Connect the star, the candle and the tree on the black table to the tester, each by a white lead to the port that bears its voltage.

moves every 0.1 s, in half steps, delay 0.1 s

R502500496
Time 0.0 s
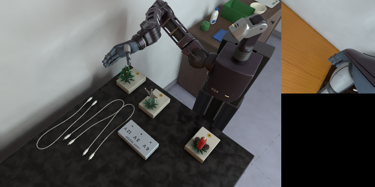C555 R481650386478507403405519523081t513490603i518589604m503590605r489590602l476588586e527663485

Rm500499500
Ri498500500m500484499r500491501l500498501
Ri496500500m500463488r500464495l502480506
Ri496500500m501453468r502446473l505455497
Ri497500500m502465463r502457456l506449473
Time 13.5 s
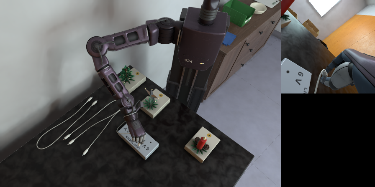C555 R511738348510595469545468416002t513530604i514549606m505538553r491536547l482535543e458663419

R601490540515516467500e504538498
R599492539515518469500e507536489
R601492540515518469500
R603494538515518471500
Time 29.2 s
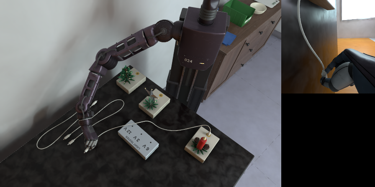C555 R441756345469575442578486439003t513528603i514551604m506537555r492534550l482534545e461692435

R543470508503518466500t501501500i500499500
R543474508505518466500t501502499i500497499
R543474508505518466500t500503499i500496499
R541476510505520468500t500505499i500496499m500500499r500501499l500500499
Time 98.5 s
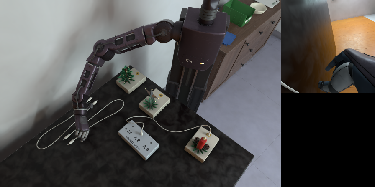C555 R425756356457575449563484424016t513520604i513559606m506537562r492534555l482533550e460690441

R464510501499490532500
R470508501499492528500
R478512500500494522500
R486514499500496516500
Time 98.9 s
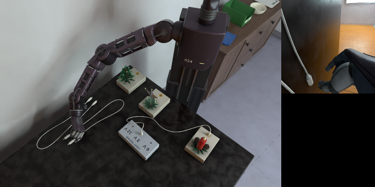C555 R418759357446564446570498429016t513520604i513559606m506537562r492534555l482533550e462694438

R494508499
R500502500500500504500
hold
R502498500500500500500
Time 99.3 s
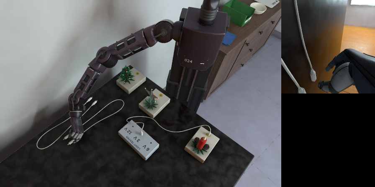C555 R417760356445563445570500429016t513520604i513559606m506537562r492534555l482533550e463695436

hold
hold
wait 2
R504498502
hold
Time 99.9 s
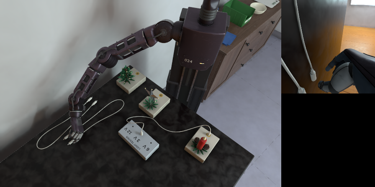C555 R417760356445563445570500429016t513520604i513559606m506537562r492534555l482533550e463695436

hold
hold
R500516502
R496532502
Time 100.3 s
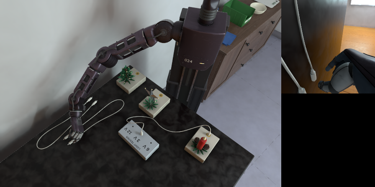C555 R416762357445563445570500429016t513520604i513559606m506537562r492534555l482533550e463696436

R498538500
R500532498
R502518500
hold
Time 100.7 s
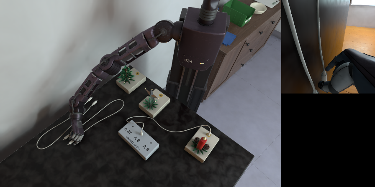C555 R416767356445563445570500429016t512520604i512559606m506537562r492534555l482533550e468701428

hold
hold
R504502500t501505500i500494500
hold
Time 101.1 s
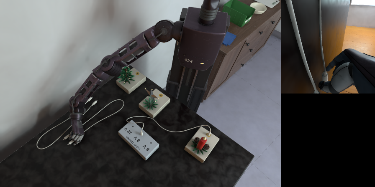C555 R416767357445563445570499429015t511520604i512559606m506537562r492534555l482533550e468701428

Ri501493500
Rt501505500i501491499
Ri501490499
Rt501504500i502490499
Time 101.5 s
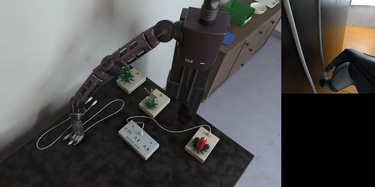C555 R416767356445563445570499429007t512526605i512554607m506537562r492534555l482533550e468701428

Rt501505500i502490499
Ri501490499
Rt500505500i501489498
Rt500502499i501492498
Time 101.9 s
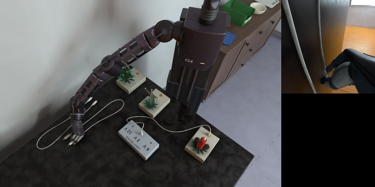C555 R416767356445563445570499429002t512529605i513551607m506537562r492534555l482533550e468701428

Rt501506498i502488496m500500499r500500499l500500499
Rt502511496i503483494m500500497r500500497l501500498
R500488502
R500462502m500500497l501501498
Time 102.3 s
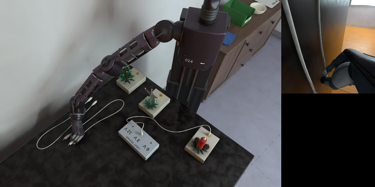C555 R416765356445563445570500429001t513529604i513549606m506537560r492534553l482533548e467701429

R504430498t501509497i502487496m500500497r500500498l501500498
R514408497t500506498i501491497r500500498l500500498
R521404494t500505499i501492498m500500497r500500498l500500498
R523412490t500507498r500501498l500501499
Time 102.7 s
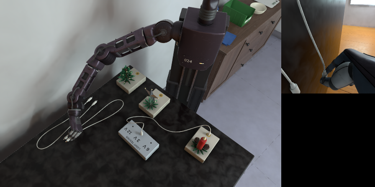C555 R417751356445563446570500429002t512528605i513549606m506537557r492534551l482533546e459688441

R523428488t501507498m500500499r500501499
R521444488t501508498m500500501
R515460491
hold
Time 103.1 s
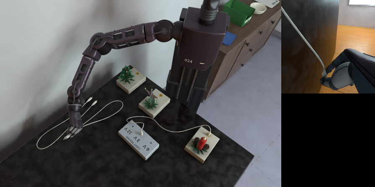C555 R421739354445563445570500429002t512528605i513549607m506537556r492535550l482534545e456679445

hold
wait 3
R504498498
hold
R502498498
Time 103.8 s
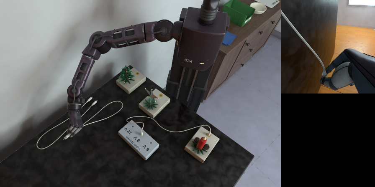C555 R421738353445563445570500429002t512528605i513549607m506537557r492535550l482534545e456679445

hold
hold
hold
B499503499
B497510495
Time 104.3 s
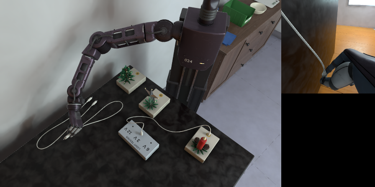C555 R421738353445563445570500429002t512528605i513549607m506537557r492535550l482534545e457679445

B494522490
B490534485
B487544480
B485552476
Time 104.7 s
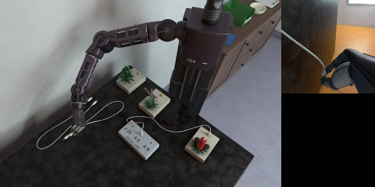C555 R430739359443563448567500426002t512528605i513549607m506537557r492535550l482534545e470679450

B484559474
B483564472
B483566471
B483565470
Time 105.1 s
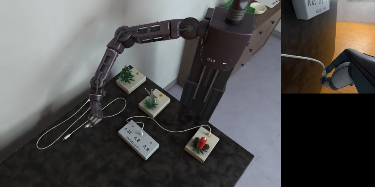C555 R451738371439563452561500421002t512528605i513549607m506537557r492535550l482534545e497679457

B483562472
B484558474
B486550478
B489542481
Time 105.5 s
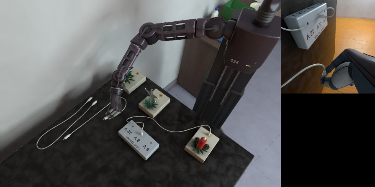C555 R471738380435563457555500416002t512528605i513549607m506537557r492535550l482534545e523679463

B491531486
B494520491
hold
hold
